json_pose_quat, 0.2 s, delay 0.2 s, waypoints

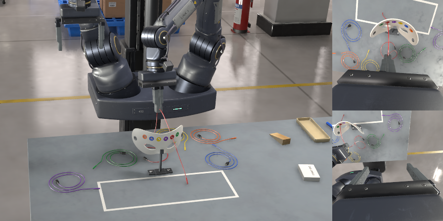R 373 -319 366, 0 0 -100, 0 -100 0, 110. L 437 -88 168, 25 1 -97, 6 -100 0, 0. Camera 1943 -512 927, -86 26 -44, 26 96 5
{"right": {"position": [0.373, -0.319, 0.366], "rotation": [0.001, -1.000, 0.001, 0.001], "gripper": 0.110}, "left": {"position": [0.437, -0.088, 0.168], "rotation": [0.004, -0.992, -0.031, -0.125], "gripper": 0.000}}

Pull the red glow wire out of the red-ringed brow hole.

{"right": {"position": [0.373, -0.318, 0.366], "rotation": [0.001, -1.000, 0.000, 0.000]}, "left": {"position": [0.409, -0.096, 0.195], "rotation": [0.002, -0.997, -0.058, -0.053]}}
